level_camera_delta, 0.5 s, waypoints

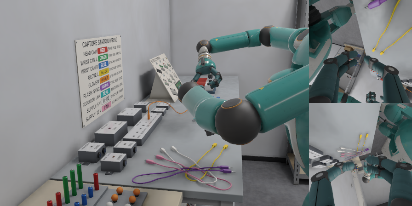R 212 273 1352, -6 67 -74, 92 -25 -29, 25, tips 0 -22 129, 12 20 130, -12 21 130. L 228 360 1049, 56 67 49, -82 36 44, 14, tips 0 16 145, 12 -15 146, -12 -15 146. Base. Camera 1275, -1 24 97, 100 3 0

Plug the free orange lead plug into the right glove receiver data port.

R500500501500500500501t500499500i500500500m500500500 L500500501500500500502t500501500i500499500m500499500 B502482500
